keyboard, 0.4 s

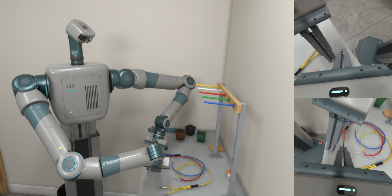R 63 694 959, 11 76 64, 98 0 -17, 6. L 14 696 972, -29 83 -48, -86 0 51, 6. Camera 1554, 0 29 96, 100 0 0

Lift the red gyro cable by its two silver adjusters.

R> d27 r79 w4 i1 e4 x6 L> d36 r78 w11 e7 x6
